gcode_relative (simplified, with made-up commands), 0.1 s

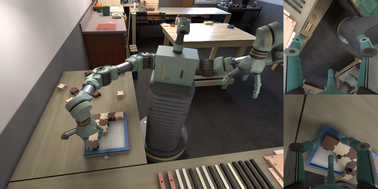R 638 -358 62, 0 0 -100, -94 -33 0, 63, tips 0 -39 147, 34 20 147, -34 20 147. L 318 311 291, 0 0 -100, 0 -100 0, 142, tips 0 82 147, 71 -41 147, -71 -41 147. Base. Camera 982 -50 703, -75 -14 -64, -21 98 3

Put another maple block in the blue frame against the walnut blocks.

T1 G91 G1 X-13.6 Y-15.3 Z2.4 A-0.3 B-0.1 C-4.8 S62.9
T2 G91 G1 X0.0 Y0.6 Z-0.2
